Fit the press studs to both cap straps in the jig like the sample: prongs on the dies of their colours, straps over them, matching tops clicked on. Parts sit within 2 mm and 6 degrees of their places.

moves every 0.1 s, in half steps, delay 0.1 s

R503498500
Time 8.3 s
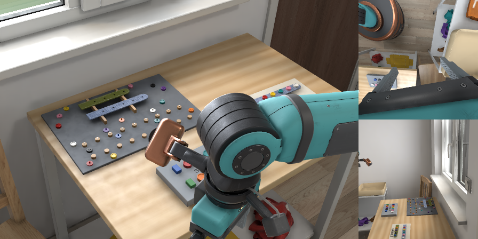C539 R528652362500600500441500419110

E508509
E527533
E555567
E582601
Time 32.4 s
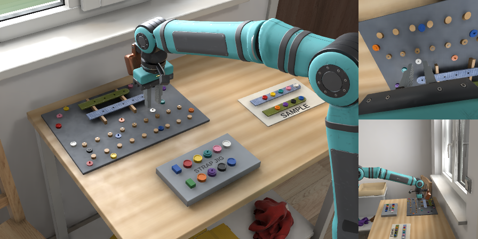C539 R496719536500600500420500440025

hold
hold
R501506498
R501516498
R501524498
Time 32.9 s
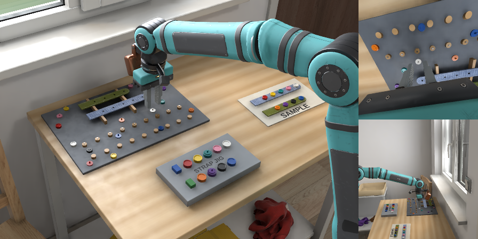C539 R495720536500600500420500440025

R501526498
R501522498
R501516498
R501508498
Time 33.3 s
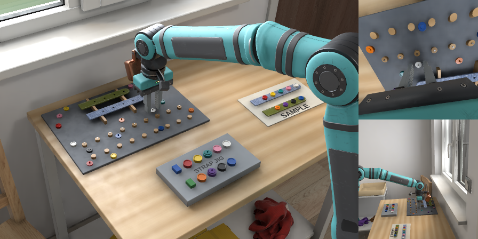C539 R495725536500600500420500440025

hold
hold
hold
R501498498500500500475
hold
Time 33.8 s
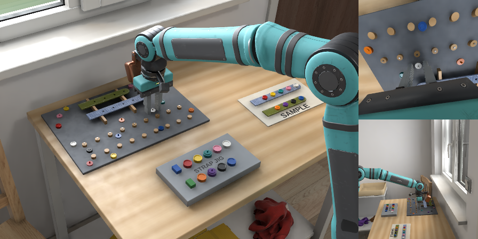C539 R496725536500600500420500440019

hold
hold
R501492498
R501482498
R502464497
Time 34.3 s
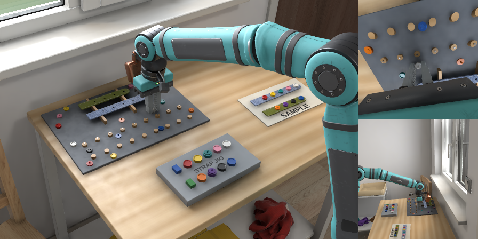C539 R496725536500600500420500440015

R505446496
R518432486
R540424470
R563428452
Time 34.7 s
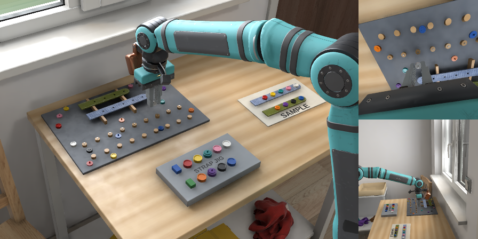C539 R498715534500600500420500440015

R584442435
R594462428
R600478423
R604488421
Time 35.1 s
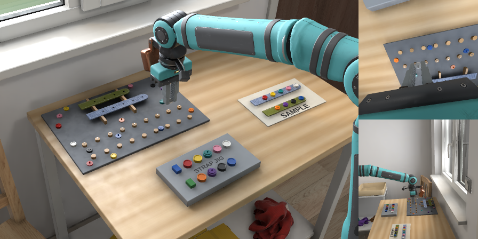C539 R512708523499600500420500440015

R604494421
R604498421
R603502419
R601506421
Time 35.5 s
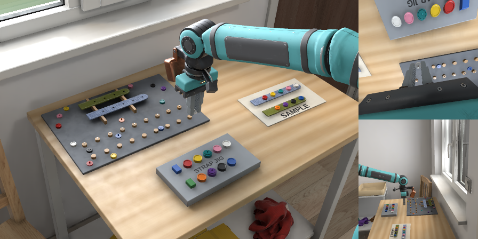C539 R530707510499600500420500440015

R599510424
R588516433
R572522447
R552526461
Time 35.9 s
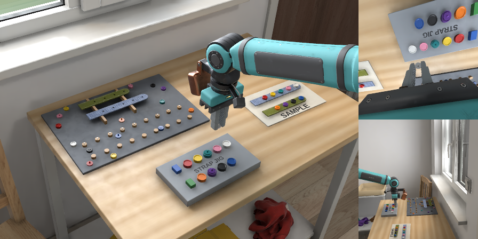C539 R545710499499600500420500440015

R531526476
R517518488
R508510493
hold
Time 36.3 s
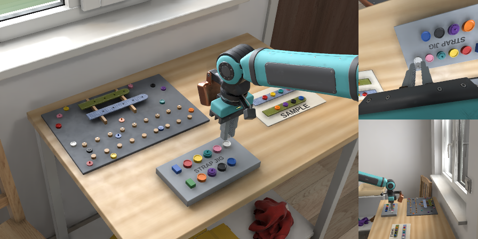C539 R549714496500600500420500440015

hold
hold
R500504500
R500512500
R501520498
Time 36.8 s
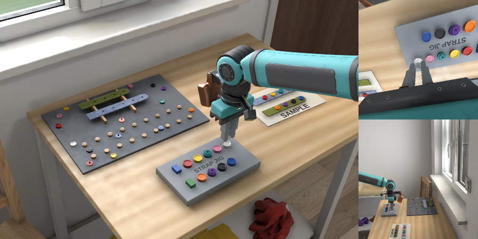C539 R549714496500600500420500440015

R501524498
R501522498
R501518498
hold
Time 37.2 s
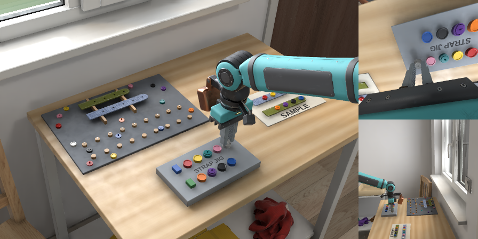C539 R549719496500600500420500440015

hold
hold
hold
R500498500500500500510
R500498500500500500507
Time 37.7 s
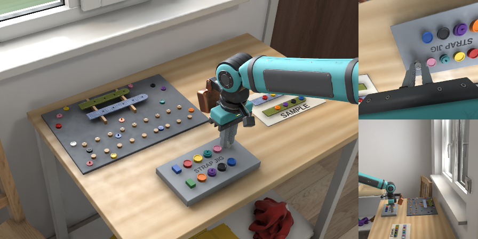C539 R549719496500600500420500440017

hold
hold
R501492498
R501482498
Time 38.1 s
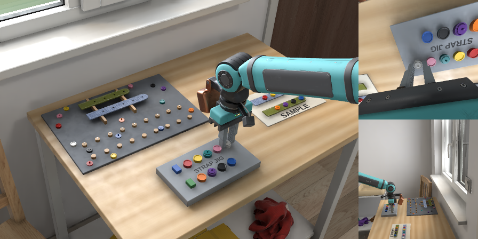C539 R549719496500600500420500440022

R497466500
R488450503
R466444512
R436448522
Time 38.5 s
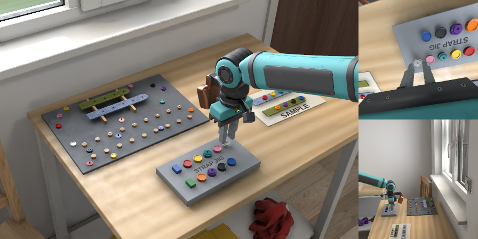C539 R547714496500600500420500440022

R408460533
R388472539
R379484542500500500503
R376492542
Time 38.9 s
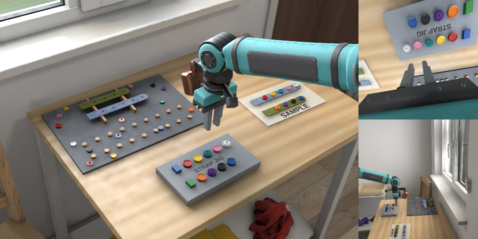C539 R532707502500600500420500440022

R376496542
R378498543
R378498543
R378500543
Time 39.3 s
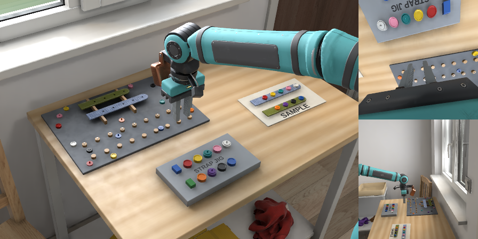C539 R511707509500600500420500440025

R378504543
R378508543
R380516543
R387526541
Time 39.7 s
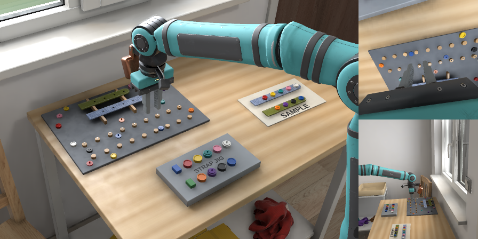C539 R491708517500600500420500440025

R405538534
R428546523
R454546515
R477538508
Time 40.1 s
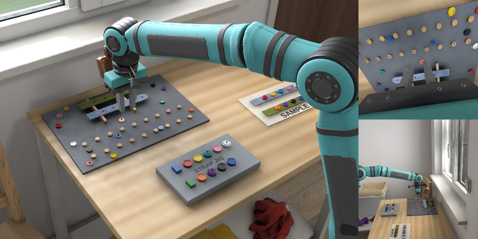C539 R476714522501600500420500440025

R492526504
hold
hold
hold
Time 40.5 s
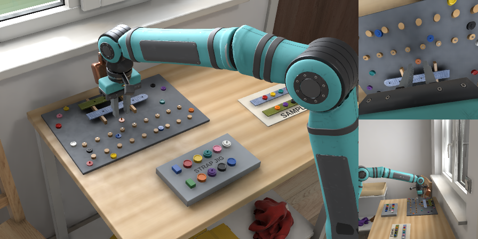C539 R473719523500600500420500440025

hold
R500508500
R500516500
R500524500
R501526498
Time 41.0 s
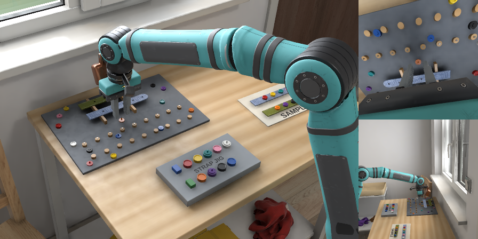C539 R473720523500600500420500440025

R501522498
R501516498
R501508498
hold
